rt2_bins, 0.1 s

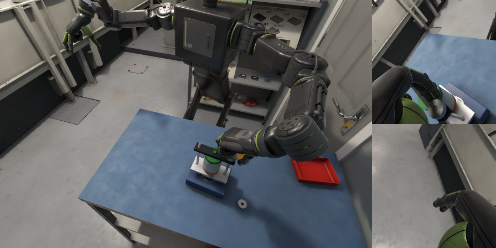R 438 -375 271, -1 0 -100, 92 -39 -1, 96, tips 15 -12 123, 24 105 124, 6 106 125, -10 40 66, -21 39 60. L 513 384 199, 0 0 -100, 21 98 0, 37, tips 15 -21 124, 24 -72 126, 6 -73 126, -10 -40 66, -21 -39 60. Base. Camera 829 422 639, -57 -37 -74, -57 82 2

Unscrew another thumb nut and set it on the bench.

0 128 128 128 128 128 128 0 128 128 128 128 128 128 128 128 128 128 128 128 128 128 128 128 128 128 128 128 128 183 128 128 128 128 129 128 128 128 128 128 128 128 128 128 128 128 128 128
